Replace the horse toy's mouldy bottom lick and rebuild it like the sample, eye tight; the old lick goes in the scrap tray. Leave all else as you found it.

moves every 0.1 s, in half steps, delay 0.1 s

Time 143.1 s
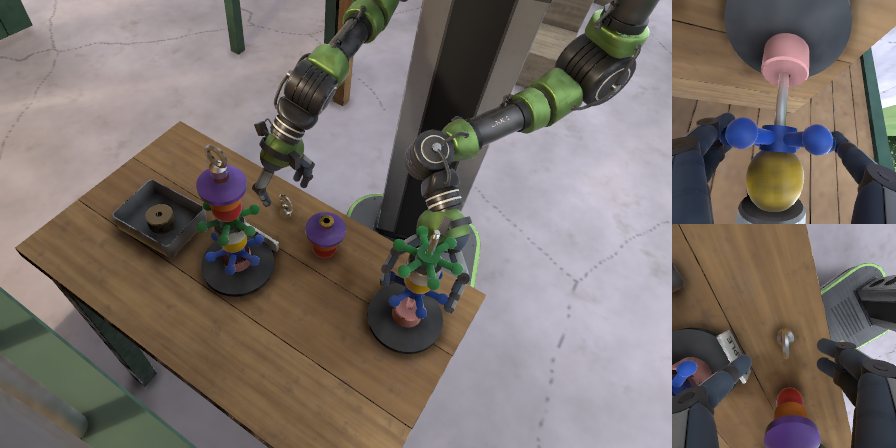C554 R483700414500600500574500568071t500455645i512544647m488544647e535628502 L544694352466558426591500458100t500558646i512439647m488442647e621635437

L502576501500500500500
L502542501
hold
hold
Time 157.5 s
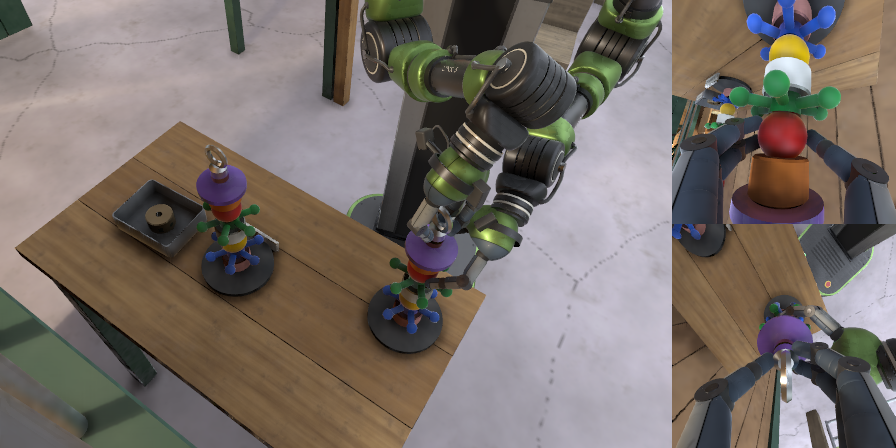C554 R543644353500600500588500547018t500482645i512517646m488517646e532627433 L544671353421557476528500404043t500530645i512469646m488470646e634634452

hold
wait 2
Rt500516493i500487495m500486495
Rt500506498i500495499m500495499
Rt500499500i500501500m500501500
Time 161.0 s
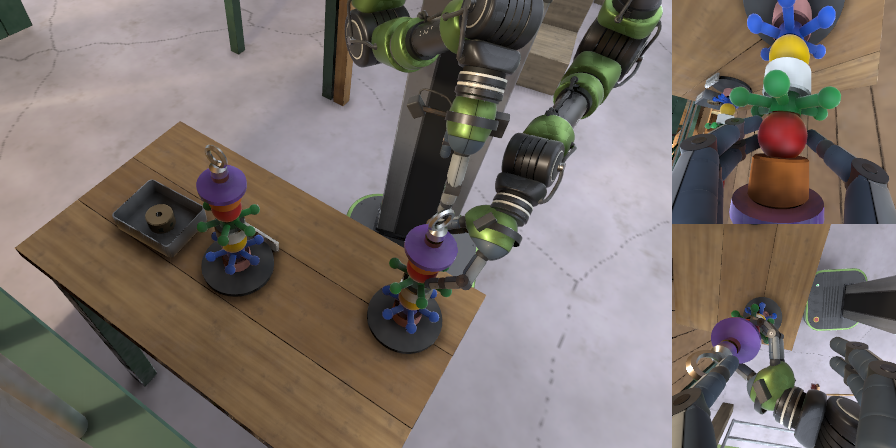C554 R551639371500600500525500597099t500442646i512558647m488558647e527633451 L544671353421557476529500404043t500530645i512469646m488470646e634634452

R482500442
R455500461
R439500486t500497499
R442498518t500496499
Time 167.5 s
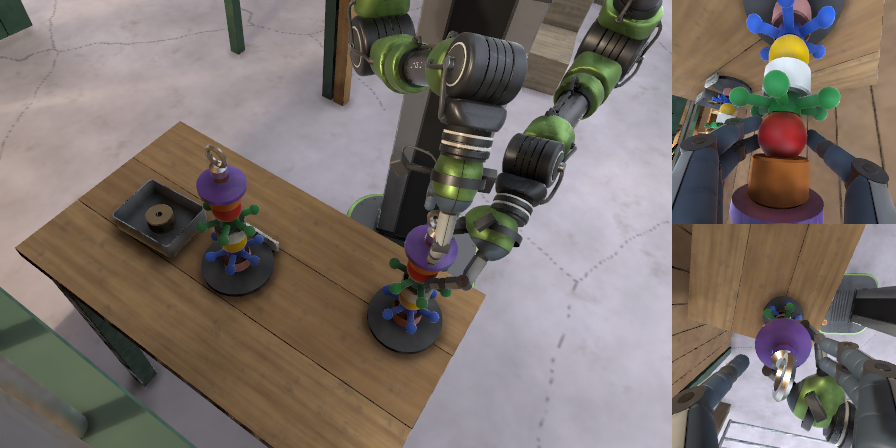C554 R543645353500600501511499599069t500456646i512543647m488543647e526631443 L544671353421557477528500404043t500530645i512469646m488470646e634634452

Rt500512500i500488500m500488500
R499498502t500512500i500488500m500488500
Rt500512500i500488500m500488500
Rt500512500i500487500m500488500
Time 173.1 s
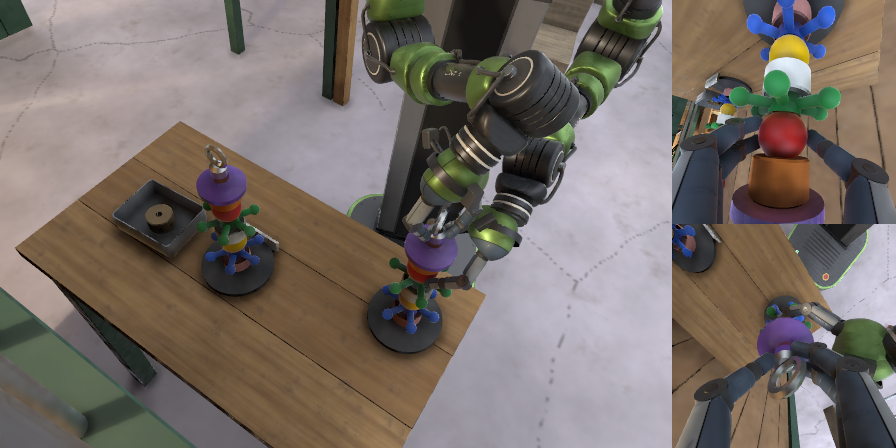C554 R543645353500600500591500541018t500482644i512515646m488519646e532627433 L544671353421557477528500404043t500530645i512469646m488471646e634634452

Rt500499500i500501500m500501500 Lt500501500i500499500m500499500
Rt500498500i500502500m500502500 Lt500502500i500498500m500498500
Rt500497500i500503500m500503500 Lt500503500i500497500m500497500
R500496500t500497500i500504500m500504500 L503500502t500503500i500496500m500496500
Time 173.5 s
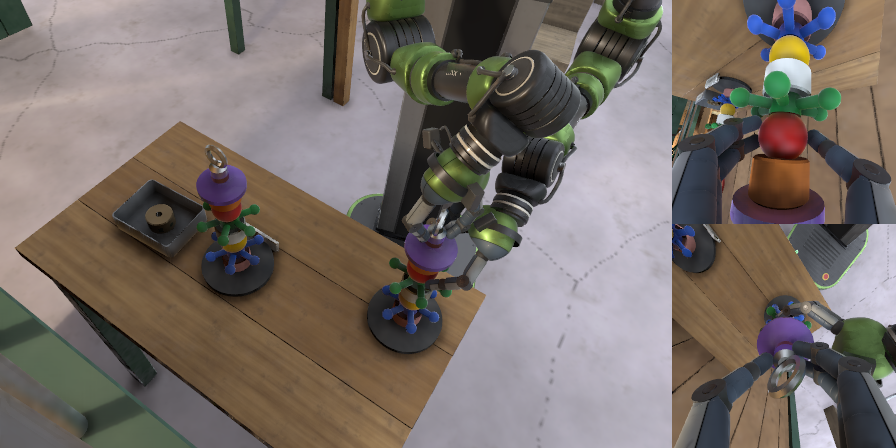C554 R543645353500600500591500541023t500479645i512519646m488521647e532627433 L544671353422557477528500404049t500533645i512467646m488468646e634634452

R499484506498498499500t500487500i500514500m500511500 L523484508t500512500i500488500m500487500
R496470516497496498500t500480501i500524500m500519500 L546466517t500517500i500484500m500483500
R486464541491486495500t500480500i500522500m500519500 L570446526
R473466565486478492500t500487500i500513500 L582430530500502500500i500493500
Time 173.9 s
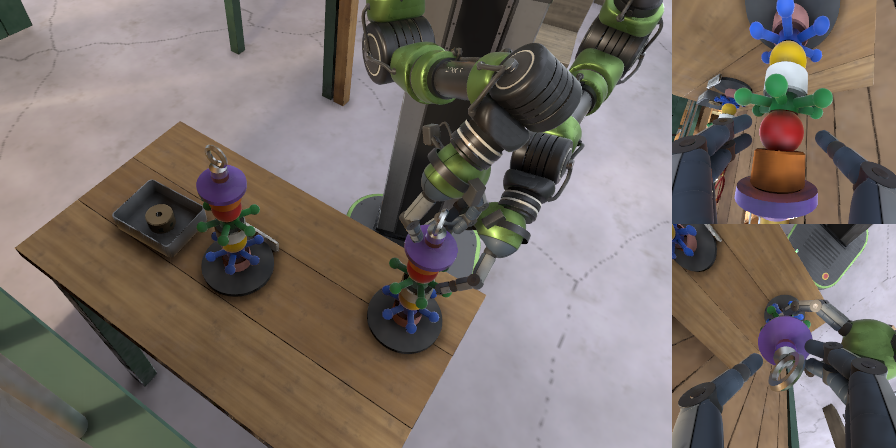C554 R542642354501600498590500543060t500461646i512539647m488538647e532627434 L550667354422558477529500404078t500548645i512453646m488453647e636633457

R448476583483470490500 L582414530t500503500
R426486587483470490500 L575406526
R418494573488472493500 L557414521
R427498553491478495500 L541430514
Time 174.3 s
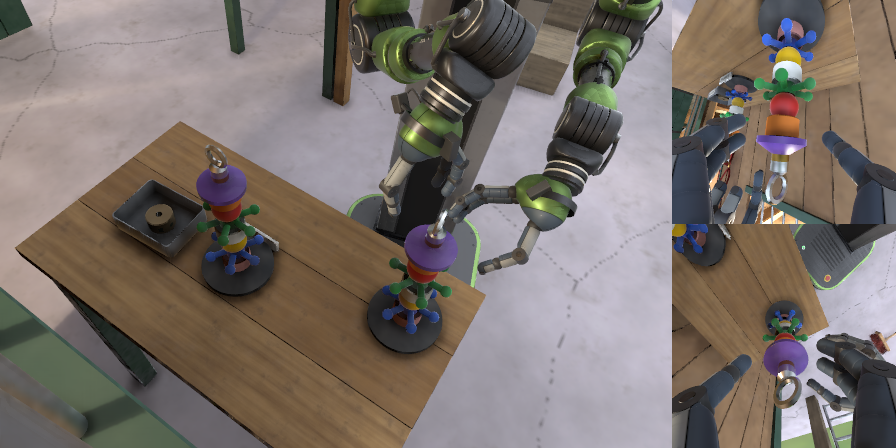C554 R533639367507599490582500557071t500455645i512543646m488543647e524633450 L563654358421558477528500404084t500551645i512451646m488450646e637630466

R451500530495486497500 L523456508500498500500
hold
hold
hold
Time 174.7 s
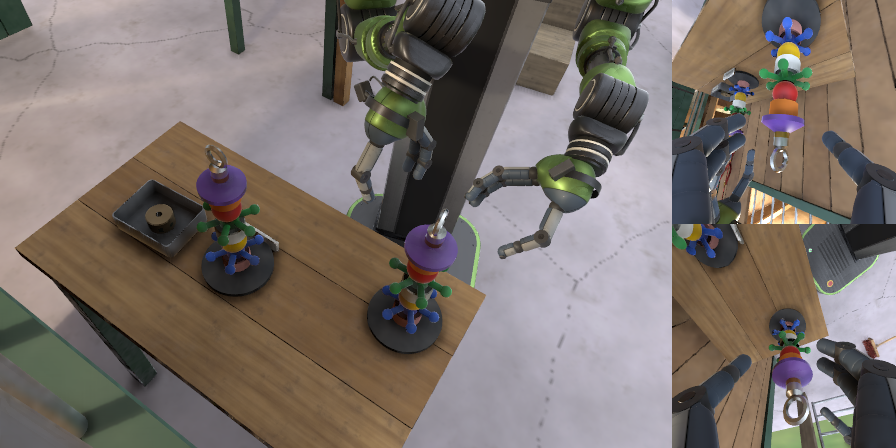C554 R527639370509599488579500562071t500455645i512543646m488544647e521634456 L566648359422558477529500404084t500551645i512451646m488450646e636629468

hold
hold
hold
hold
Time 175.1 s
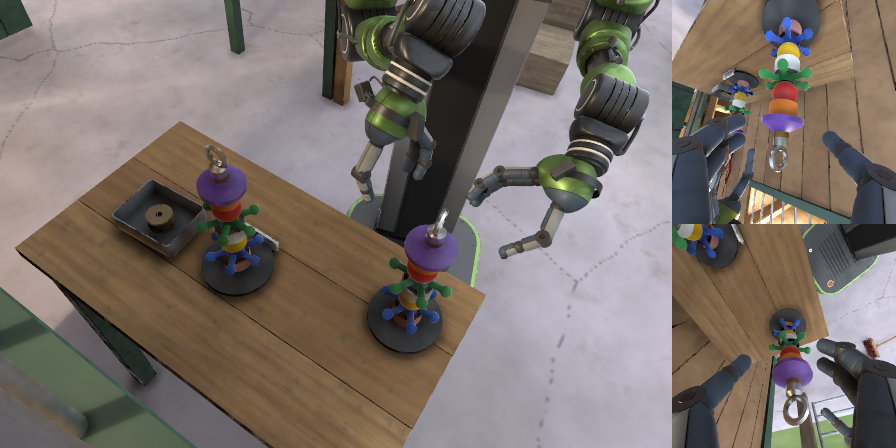C554 R527639370509599488579500562071t500455645i512543646m488544647e521634456 L566648359422558477529500404084t500551645i512451646m488450646e636629468

hold
hold
hold
hold
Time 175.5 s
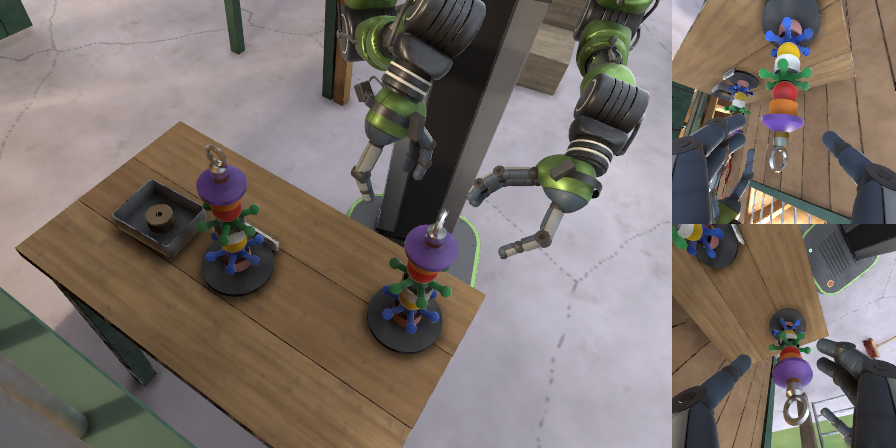C554 R527639370509599488579500562071t500455645i512543646m488544647e521634456 L566648359422558477529500404084t500551645i512451646m488450646e636629468

hold
hold
hold
hold
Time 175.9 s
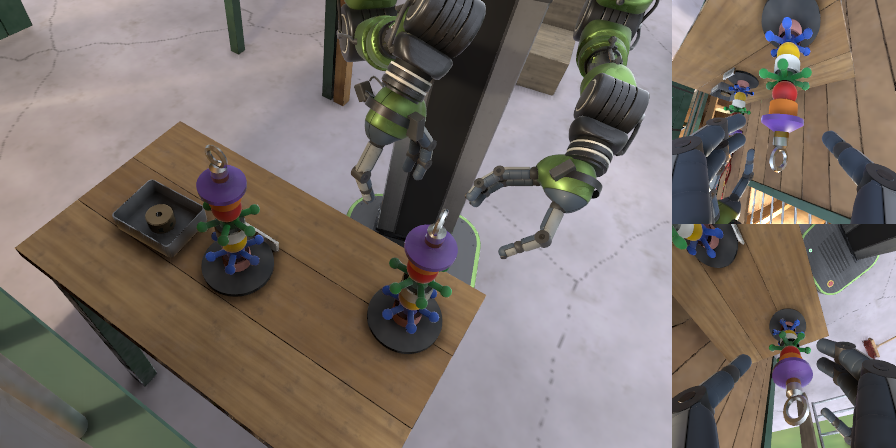C554 R527639370509599488579500562071t500455645i512543646m488544647e521634456 L566648359422558477529500404084t500551645i512451646m488450646e636629468

done
